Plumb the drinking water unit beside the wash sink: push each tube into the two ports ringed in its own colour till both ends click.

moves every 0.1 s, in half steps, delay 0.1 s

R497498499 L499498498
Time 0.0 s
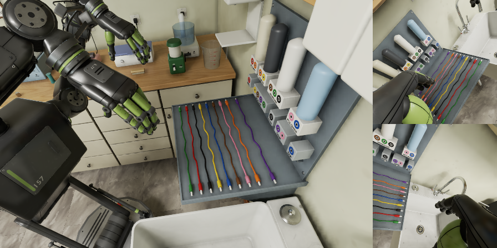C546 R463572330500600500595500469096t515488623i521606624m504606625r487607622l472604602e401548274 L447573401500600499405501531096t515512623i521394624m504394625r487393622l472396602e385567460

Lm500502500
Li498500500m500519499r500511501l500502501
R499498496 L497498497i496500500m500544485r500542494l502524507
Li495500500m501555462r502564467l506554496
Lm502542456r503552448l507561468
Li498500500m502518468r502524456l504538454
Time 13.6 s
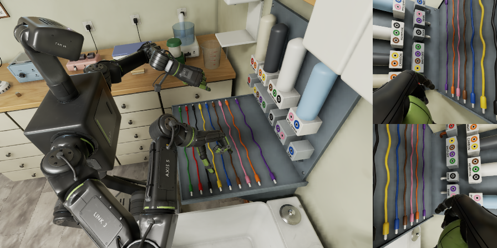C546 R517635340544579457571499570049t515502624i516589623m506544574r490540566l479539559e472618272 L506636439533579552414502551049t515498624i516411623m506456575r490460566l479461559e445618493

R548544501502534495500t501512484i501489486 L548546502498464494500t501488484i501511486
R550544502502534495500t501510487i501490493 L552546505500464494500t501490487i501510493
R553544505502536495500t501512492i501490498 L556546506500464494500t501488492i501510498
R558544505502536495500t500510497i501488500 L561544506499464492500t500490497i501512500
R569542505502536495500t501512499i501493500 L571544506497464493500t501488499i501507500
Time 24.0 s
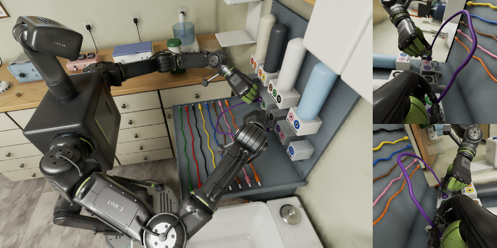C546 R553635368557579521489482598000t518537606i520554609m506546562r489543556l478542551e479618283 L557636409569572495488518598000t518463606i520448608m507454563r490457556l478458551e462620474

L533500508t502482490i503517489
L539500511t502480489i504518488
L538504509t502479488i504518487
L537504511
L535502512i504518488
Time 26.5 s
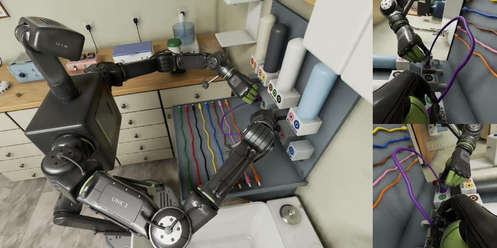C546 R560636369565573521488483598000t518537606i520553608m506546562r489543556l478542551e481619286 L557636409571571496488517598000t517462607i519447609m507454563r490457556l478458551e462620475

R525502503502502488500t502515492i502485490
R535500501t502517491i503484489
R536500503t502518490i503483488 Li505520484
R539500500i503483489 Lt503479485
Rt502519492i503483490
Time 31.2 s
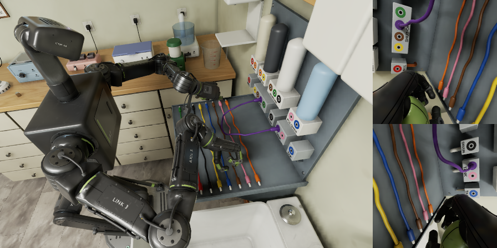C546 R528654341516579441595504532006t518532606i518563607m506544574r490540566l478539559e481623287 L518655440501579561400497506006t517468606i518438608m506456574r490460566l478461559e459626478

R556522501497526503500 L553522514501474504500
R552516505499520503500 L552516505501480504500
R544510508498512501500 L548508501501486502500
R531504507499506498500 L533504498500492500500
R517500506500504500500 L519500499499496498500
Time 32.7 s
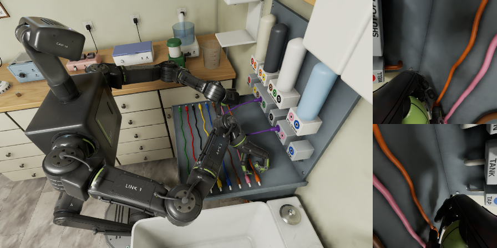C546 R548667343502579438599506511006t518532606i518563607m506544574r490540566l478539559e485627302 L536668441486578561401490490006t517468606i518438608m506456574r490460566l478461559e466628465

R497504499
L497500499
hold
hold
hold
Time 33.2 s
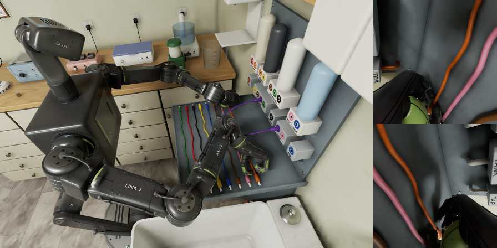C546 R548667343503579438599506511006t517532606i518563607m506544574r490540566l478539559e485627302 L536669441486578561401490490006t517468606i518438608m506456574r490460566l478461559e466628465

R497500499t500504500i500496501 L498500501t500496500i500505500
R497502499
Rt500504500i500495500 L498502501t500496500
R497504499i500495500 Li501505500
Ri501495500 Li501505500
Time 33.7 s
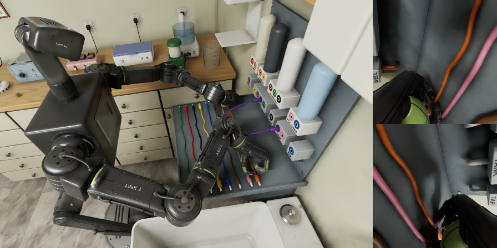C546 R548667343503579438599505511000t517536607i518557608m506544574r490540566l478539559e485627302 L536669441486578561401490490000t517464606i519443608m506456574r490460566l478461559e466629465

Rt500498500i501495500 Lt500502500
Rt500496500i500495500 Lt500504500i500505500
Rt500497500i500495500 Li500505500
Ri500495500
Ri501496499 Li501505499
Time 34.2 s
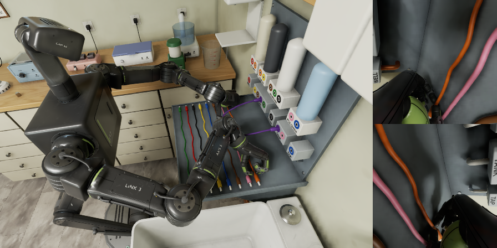C546 R548667343503579439599505511000t517533607i519552608m506543574r490540566l478539559e485627302 L536669442486578561401490490000t517467606i519448608m506456574r490460566l478461559e466628465

Ri501495499 Lt501497499i501503498
Rt501505498i501496498r500500499 Lt501489495i502509494m500500498r500500498l501500498
Rt501512494i502490493m500500497r500500497l501501498 Lt502482491i503515489m500500497r500500497
Rt502519489i503484488 Lt502481489i504517487m500500497l501500497
Rt502520488i504483486m500500497r500500497l501501497 Lt502481489m500500497r500500497
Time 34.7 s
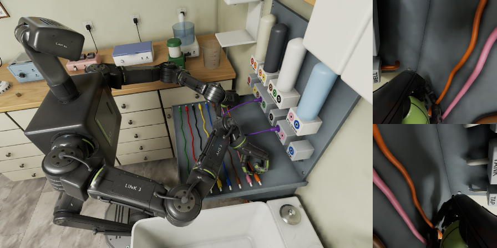C546 R548667343503579439599505511000t518535606i519551607m506544572r490540564l479540558e485627302 L536669442486578561401490490000t518464606i519450607m506456571r490460564l479461557e466629465

Ri504483487m500500497r500500497 Li504517487m500500497r500500497l501500498
Rm500500497l500500498 Lm500500497l500500498
Rm500500497r500500497l500500498 Lt502481489m500500497r500500497l500500498
Rm500500497l500500498 Lm500500497l500500498
Rm500500497r500501497l500501498 Li504518486m500500497r500499497l500499498
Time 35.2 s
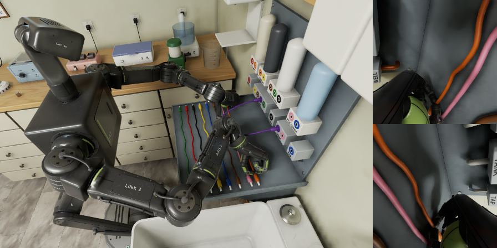C546 R548667343503579439599505511000t518536606i519551607m506544568r490540560l479540555e485627302 L536669441486578561401490490000t518464606i519449608m506456567r490460560l479460554e466629465

R496500500i504482487m500500497r500501497l500501498 L497500499m500500497l500499498
R496492500m500500497l500501498 L496490500m500500497r500499498l500499498
R496476500t502519489r500501498l500501498 L496476500m500499498r500499498
R496450500t502517490i504484488m500501498l500501498 L494452500t502483490i504516488m500499498l500499499
R484438498501498497500t501513494i502488492m500501498r500501498 L480440499501504497500t501487493i503512491l500499499
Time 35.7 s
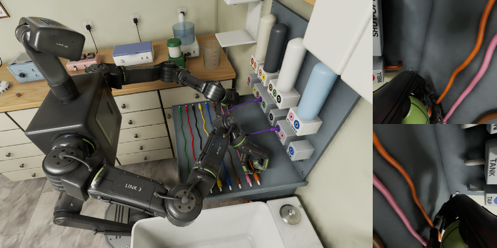C546 R547661343503579439599505512000t518535606i519551608m506544563r490541556l478542551e486625301 L535662441487578561401490491000t518464606i519449608m506455563r490459556l478459551e466627466

R455444494501486497500t501510496i502490494r500501499 L452444498499514498500t501491496i502510494r499499499l500499499
R428458496499474498500r499502499 L428458496499526498500
R418470498500466500500t501511494i502489492 L420472493499532498500t501489495i503511493r500498499e461494560
R418478500500462500500t501513493i502487491 L424480491498536501500t501487493i503513491
R426480503502462499500t502515491i503485489e476488445 L436480491498538501500t501485491i503514489r500499500
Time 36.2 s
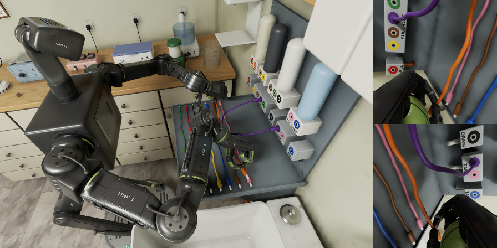C546 R531652342519579442594503535000t518535607i519551608m506545562r490543555l478542551e481622288 L520653440503579561401492514000t518464607i519450608m506455562r490457555l478458551e458624479

R433474511501462502500t502517490i504484488m500500501e481484458 L450474487498538501500t502483490i504516488
R443458520501462502500t502519488i504482486 L461462488498536501500t502481488i504517486
R453442529500462500500t502520487i504482485 L470448488498536501500t502480488i504518485
R461430537502462499500t502520488i504482486 L474438489498536501500t502483489i504516487
R466420544503462501500t501515492i503486490m500501499 L478430487497536499500t501487493i503513491r500500499
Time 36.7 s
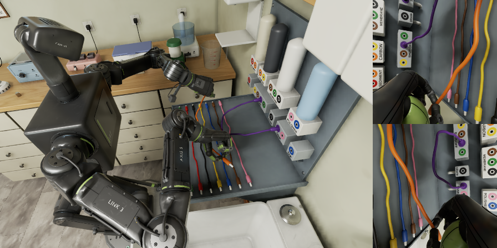C546 R518639349539579453575502566000t518536606i519551608m506545563r489543555l478542551e478616281 L511642436524580555412493548000t518464606i519450608m506455562r490457556l478458551e450619489

R470414548500462500500t501511495i502489493 L480426488497538499500t501490495i502510493
R475416551502462499500t501510495i502490493 L481426490497538499500
R481420550502462499500 L482430492497536499500
R487426550502464499500t501512494i502489492 L486438492498536501500t501489494i502511492r500500501
R496438549502464499500t502514493i503487491m500499501 L490448495498536501500t501490495i502510493
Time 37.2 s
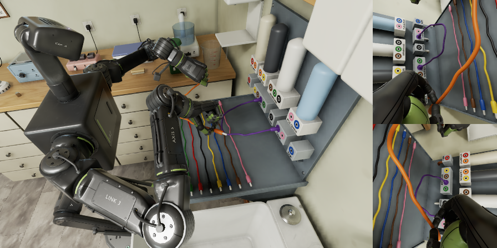C546 R512618363553579470547501588000t518535607i519551608m506546562r489543555l478542551e482606286 L507623433542581541434496575000t518464607i519449608m506455562r490457555l478458550e445611494

R505450545502462499500t502516491i503485489 L497458499497538499500t501489494i502511492
R519462542502462499500t502517490i504484488 L513468501497538499500t501488493i502512491
R532470539502462499500t502519488i504482486e504496509 L532476500497536499500t501489494i502511492
R544478536502462499500t503520487i505481485 L554480500497536499500t501487493i503513491e509498494
R555480536502464499500 L571482500497536499500t501485491i503515489e527500481
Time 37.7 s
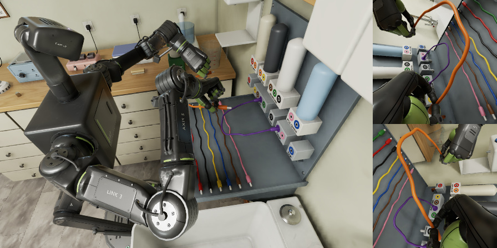C546 R521607377560579494509500600000t518535606i519551608m506545563r489543555l478542551e484604290 L516614433555581520467499594000t518464607i519450608m506455562r490457556l478458551e442611496

R568484536501466497500 L588484500499534498500t502483490i504516487e543502468
R576490535501470497500 L595490501499530498500t502481488i504518485
R579492527501480497500 L591490503499520498500t502480488
R573496516501488497500 L578496506499512498500
R559496509 L561498506501506497500
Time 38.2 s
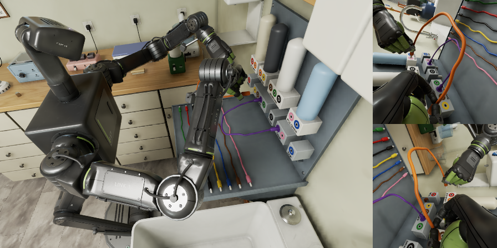C546 R540606386561579506490500599000t518536606i519551608m506545563r489543555l478542551e487605301 L539613433558581507486501599000t518464607i519449608m506455562r490457556l478458551e455610485

R545498504502498499500 L545498506t502480487
R530498501t502520488i504482485 L529498503t502481488
R517498500499498498500t502515491i504485489m500501499 L517498500t501485491i503515489r500499499
R506498498t501511495i502489493 Lt500489494i502511492
Rt501510495i502490493 L499498498t501490495i502510493
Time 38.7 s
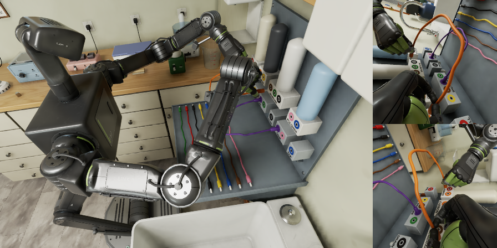C546 R548606387561579508488500599000t518535607i519551609m506546562r489543555l478542551e488604305 L547613434558581507487500599000t518464607i519449609m506455562r490456555l478458550e459609480

hold
R497498499m500500501
L497496499500502500500
Lr499501500
hold
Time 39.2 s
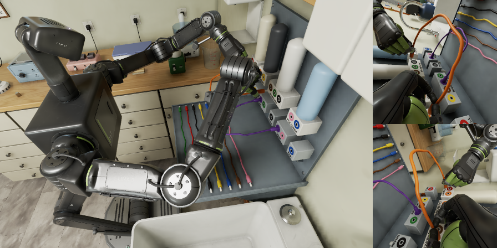C546 R548606387561579508488500599000t518535607i520551609m506546563r489543555l478542551e488604305 L547613435558581507488500599000t518464607i519449609m506455562r490456555l478458550e459609480

L497498499
L499498498
L506494498
L510492498
L513492499
L514496499
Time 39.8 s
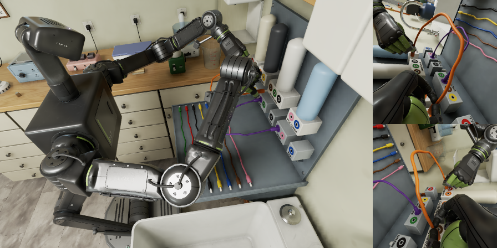C546 R548606387561579508488500599000t518535607i520551609m506546563r489543555l478542551e488604305 L549613435558581507488500599000t518464607i519449609m506455562r489457555l478458550e461608479

L514496499
L515498500501500497500
L512498497503500490500
L511498496502498484500
L514500497501498480500t501488493i503512491
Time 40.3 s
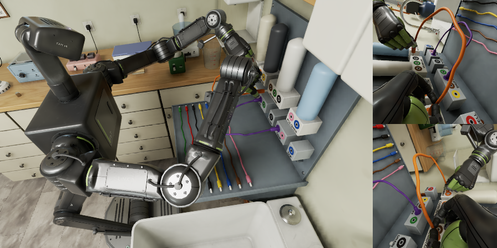C546 R548606387561579508488500599000t518535607i520551609m506546563r489543555l478542551e488604305 L553612435563577508488500599000t518464606i519450608m506455562r489457555l478458550e462608477

L522504500502500482500t501486492i503514490
L529504502t501484491i503515489
L535502506500500496500t502482490i504516488
L539502506t502480489i504518487
R506502498 L538502509
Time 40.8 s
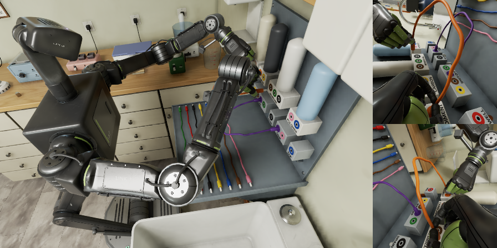C546 R547606387561579508488500599000t518535607i520551609m506546563r489543555l478542551e488604305 L556613435568573508488500599000t519464604i520450606m506455562r489457555l478458550e462610476

L539502511
L533502508
L520500507
R511506500501500502500 L508500503
L494500500
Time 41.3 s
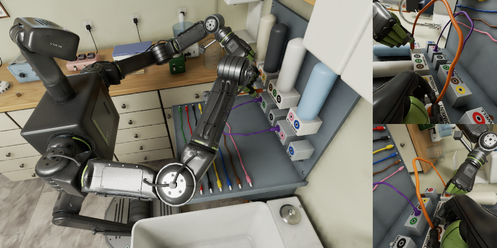C546 R547606386561579508488500599000t518535607i520551609m506546563r489543555l478542551e488604305 L556613435569572509488500599000t519464605i520450606m506455562r489457555l478458550e462611477

L486498497e489498515
L486498497i504518486
Lt502480488
Lt502482489i504517487
R495494498 Lt502480488i504518485
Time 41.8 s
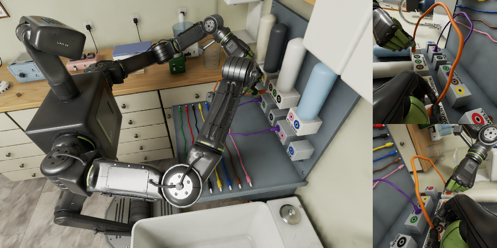C546 R549607386561579508488499599000t518535607i520551609m506546563r489543555l478542551e488604305 L555613434569572509487500599000t518464606i519450608m506455562r489457555l478458550e460611480

hold
Lt502480487
Lm500500501
Lt501486491i502511490m500501503r500501502l501501502
L490498497t500497497i500498497m500501507r501502506l501501503
L488498496t499504499i498489499m500503509r501503507l501502505
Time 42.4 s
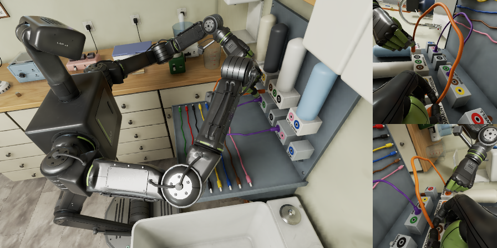C546 R549606386561579508488499599000t518535607i520551609m506546563r489543555l478542551e488604305 L554613434569572509487500599000t518464607i520449608m506456564r490458557l478459551e460611480

L487496494t500505500i498488499m500501508r500501508
L484490491t500505500i498490500m500501504
R497498499 L479482491t500503501i499497501m500499502l500500502
R498500505 L465474494t500501500m500499502
R495500521 L446466504498500501500i500501500r500500501l500500502
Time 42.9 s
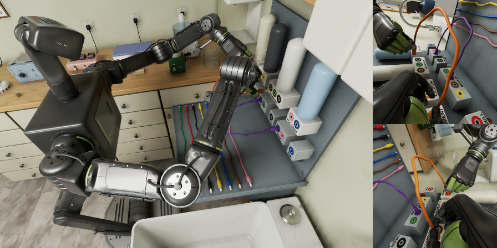C546 R548606387561579508488499599000t518535607i520551609m506546563r489543555l478542551e488604305 L549610433569572509488500599007t517469606i518437608m506457573r490459566l478460557e458610482

R486500553 L428466530488498503500t500499500l500500502
R479500583499500503500 L419470556477498502500
R480500602 L422480574472498505500
R486502602 L433488582470498505500
R496508583501500502500 L453494583472498505500l501501501e433516543
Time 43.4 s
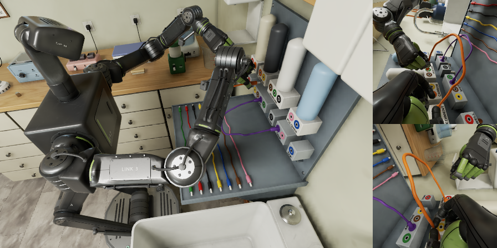C546 R545607406560580507488500599000t518535607i520551609m506546563r489543555l478542551e490601322 L531603445568574498486516598006t517468606i518437608m506457574r490460566l478460559e442614496

R505512561 L470498576476498505500
R508514538t501512493i502488491 L484498564483500505500
R506512521500500500500t501511494i502489492 L494496550488500503500
R504512509t501510495i502490493 L498498533492500501500
R500506506 L497498520
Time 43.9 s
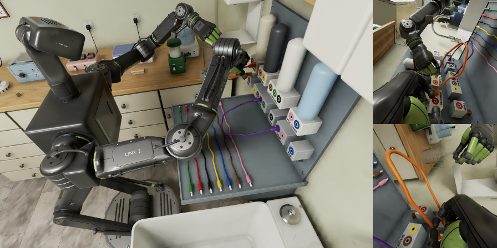C546 R546611420558581507488500599000t518535607i519551609m506546563r489543555l478542551e489601333 L526603463566574485484533593006t517468606i518437608m506457574r490460566l479461560e433616501

L497498510498498501500
hold
hold
hold
hold
hold
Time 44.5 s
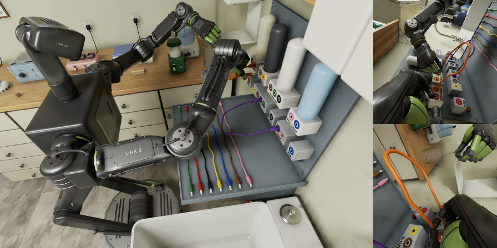C546 R546612420559581507488500599000t518535607i519551609m507546563r489543555l478542551e489601333 L526603466566574484483535592006t517468606i518437608m506457574r490460566l479461560e432616501

L498496494
R498498494
hold
hold
hold
R504496500
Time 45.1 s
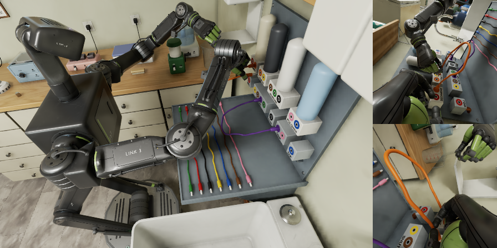C546 R546612420559581507488500599000t518535607i519551609m507546563r489543555l478542551e489601333 L526603465566574484483535592006t517468606i518437608m506457574r490460566l479461560e433616501

R512494504
R515492505
R516494502e494488517
R517496500e495482515
R516498498e494486513
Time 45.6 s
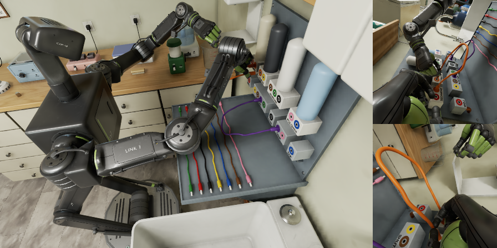C546 R550611421558581507488500599000t518535607i519551609m507546563r489543555l478542551e488598337 L526603465566574484483535592006t517468606i518437608m506457574r490460566l479461560e432616501

R513498499501500491500e499492503
R512502497502500484500t501511494i502489492e502506488
R517506495503502481500t501514493i503488491e504508483
R523510493502502484500t501515492i503486490e502516488
R528506493502500488500t501517491i503485489e501510504
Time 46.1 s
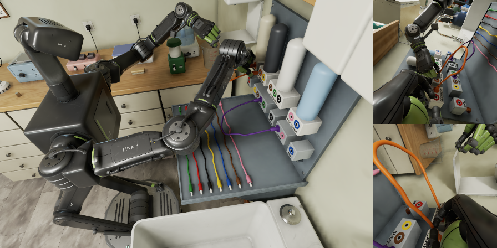C546 R554611422567574508488500599000t518535606i519550608m507546563r489543555l478542551e489599334 L525602465566574484483535592006t517468606i518437608m506457574r490460566l479461560e433616501

R536506492t502519490i504483488e499504513
R542504492t502520489i504482487e497494520
R540506493e497490520
R539504491e497494514
R538504492t501520491e498492512
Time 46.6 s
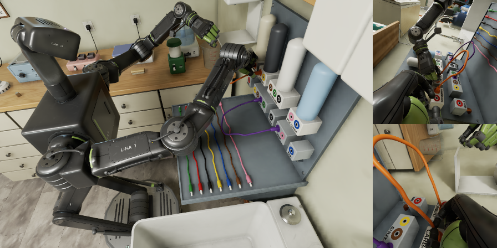C546 R556612422569572509488500599000t519535604i520550606m507546563r489543555l478542551e488599336 L524602465566573484483535592006t517468606i518437608m506457574r490460566l479461560e433616501

R525502492e501488497
R510502494
R498500494
R488500496t502520490
R486500497t502520489
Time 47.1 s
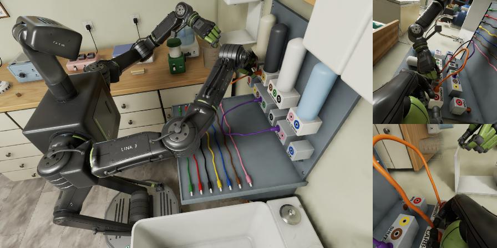C546 R555612422570571508488500599000t518536606i519551608m507546563r489543555l478542551e489597332 L526603465565574484483535592006t517468606i518437608m506457574r490460566l479461560e433616501

hold
Rt502520488i504482485
hold
hold
R490498497t502518489i504484487m500499501r500500501l500500501
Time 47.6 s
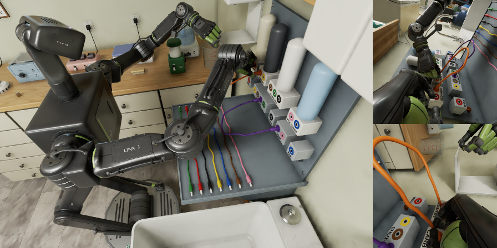C546 R555612422569572508488500599000t518536607i519551608m507546563r489543555l478542551e489597332 L526603465566574484483535592006t517468606i518437608m506457574r490460566l479461560e432616501

R488498498t501510494i502494493m500500503r500498504l501498503
R487498499t500500498i499506498m500497507r501497508l501498506
R487496499t500496500i499511500m500499506r500498505 L494496496
R481490501t500495500i498511500l500499503 L489496494
R478482500500500500500t501496500i499507501m500500502r500500502l500500502 L480498493501496502500
